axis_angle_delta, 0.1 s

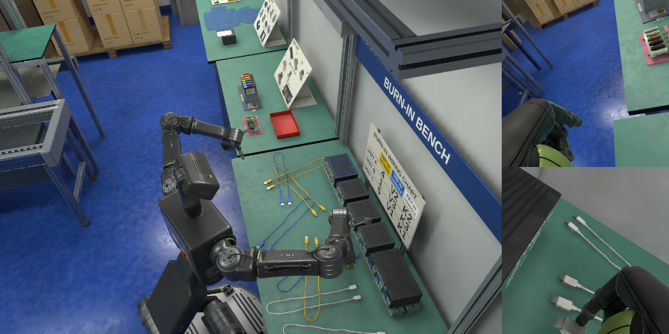R 478 -354 84, 6 -4 -100, -54 -84 0, 4, tips 15 32 124, 17 57 126, 7 44 64, -10 41 57, -21 41 51. L 428 402 202, 17 1 -99, 0 -100 -1, 72, tips 15 12 123, 15 -106 124, 6 -43 75, -10 -40 66, -21 -39 59. Base. Camera -217 -885 1498, 35 62 -70, 83 -55 -8

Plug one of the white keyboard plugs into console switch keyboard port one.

right position: -3.5 -1.6 0.8; rotation: 0.15 0.35 0.92 5.1; gripper: 0.0; thumb: 0.2 1.5 -0.5; index: 0.2 -1.5 -0.6; middle: 0.0 0.0 -0.1; ring: 0.0 0.1 -0.1; little: 0.0 0.1 -0.1
left position: 0.0 0.0 0.0; gripper: 7.2; thumb: 0.0 0.0 0.0; index: 0.0 0.0 0.0; middle: 0.0 0.0 0.0; ring: 0.0 0.0 0.0; little: 0.0 0.0 0.0
